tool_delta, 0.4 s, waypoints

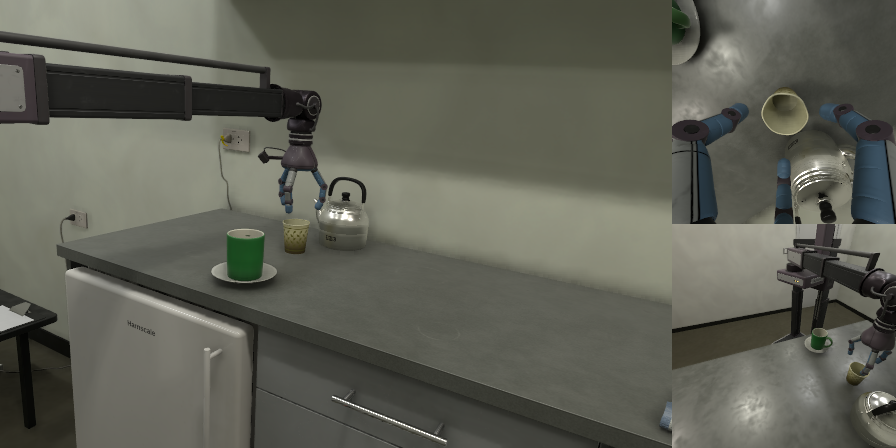R -81 261 1229, 0 100 0, 30 0 95, 90, tips 0 -53 147, 46 27 147, -46 27 147. Camera 387, 2 24 97, 100 -7 0

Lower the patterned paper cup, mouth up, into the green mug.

R500503547500500500501t500501500i499499500m501499500
